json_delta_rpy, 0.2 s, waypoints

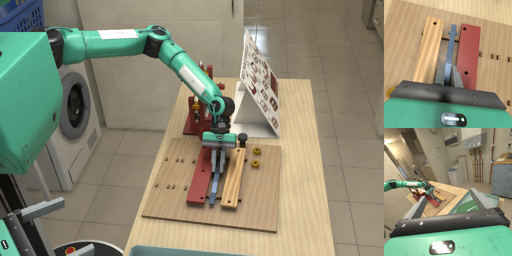R 430 -427 445, 69 71 -16, 70 -70 -11, 110. L 616 163 53, -3 -57 -82, -100 6 0, 15. Base. Camera 737 -846 984, -15 79 -60, 99 14 -7

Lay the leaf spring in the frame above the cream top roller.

{"right": {"position": {"x": -0.1, "y": -0.1, "z": 0.0}, "rotation": {"roll": 0.0, "pitch": -0.1, "yaw": 0.0}}, "left": {"position": {"x": 0.1, "y": 0.0, "z": 14.5}, "rotation": {"roll": 0.0, "pitch": -0.1, "yaw": 0.0}, "grip": 0.00}, "base": {"forward": 0.0, "left": -0.2, "turn_left": 0.0}}
